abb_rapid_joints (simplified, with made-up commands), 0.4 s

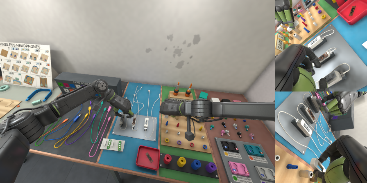R joints 97 54 -119 119 -141 31 -166, 497 -158 89, 48 -16 -87, 33 94 1, 6, tips 15 31 124, 16 60 125, 7 45 62, -10 43 56, -22 41 50. L joints 66 29 -73 75 103 -69 -66, 508 69 45, 0 -3 -100, 20 98 -3, 14, tips 17 -26 107, 18 -67 108, 6 -43 72, -10 -40 63, -22 -40 56. Torso joints 431. Base. Camera 120 -1 586, 74 -1 -67, -1 -100 0
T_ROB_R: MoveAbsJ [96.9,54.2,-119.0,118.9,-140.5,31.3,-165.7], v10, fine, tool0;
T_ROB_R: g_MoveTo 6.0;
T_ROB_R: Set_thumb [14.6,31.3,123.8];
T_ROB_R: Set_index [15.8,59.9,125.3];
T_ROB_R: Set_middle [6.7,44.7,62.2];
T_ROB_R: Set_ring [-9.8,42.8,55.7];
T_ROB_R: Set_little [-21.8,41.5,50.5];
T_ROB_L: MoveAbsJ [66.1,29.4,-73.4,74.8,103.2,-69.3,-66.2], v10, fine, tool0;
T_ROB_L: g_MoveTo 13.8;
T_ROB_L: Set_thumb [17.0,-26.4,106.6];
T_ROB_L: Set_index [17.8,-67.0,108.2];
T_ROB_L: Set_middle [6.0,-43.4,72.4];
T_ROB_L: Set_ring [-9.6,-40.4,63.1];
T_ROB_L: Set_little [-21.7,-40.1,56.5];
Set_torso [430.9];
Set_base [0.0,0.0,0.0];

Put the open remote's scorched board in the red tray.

T_ROB_R: g_MoveTo 0.0;
T_ROB_R: Set_thumb [16.6,38.3,121.8];
T_ROB_R: Set_index [17.0,51.2,122.5];
T_ROB_R: Set_middle [6.7,44.8,62.3];
T_ROB_R: Set_ring [-10.0,42.3,56.1];
T_ROB_R: Set_little [-21.4,41.5,50.5];
T_ROB_L: MoveAbsJ [65.5,23.4,-74.7,74.9,99.3,-66.1,-60.6], v150, fine, tool0;
T_ROB_L: g_MoveTo 13.9;
T_ROB_L: Set_thumb [16.9,-26.0,107.1];
T_ROB_L: Set_index [17.9,-67.1,108.2];
T_ROB_L: Set_middle [5.8,-43.7,73.5];
T_ROB_L: Set_ring [-9.6,-40.2,65.7];
T_ROB_L: Set_little [-20.7,-39.1,59.5];
Set_base [0.0,0.2,0.0];
